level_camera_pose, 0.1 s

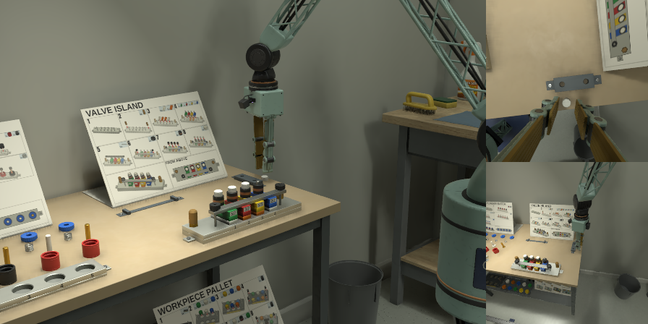R 56 565 1891, 0 100 0, -43 0 90, 38. Base. Camera 621, -1 28 96, 100 2 0
R514641723500600500457500590038 B500500500

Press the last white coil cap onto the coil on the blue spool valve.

R514642723500600500457500590038
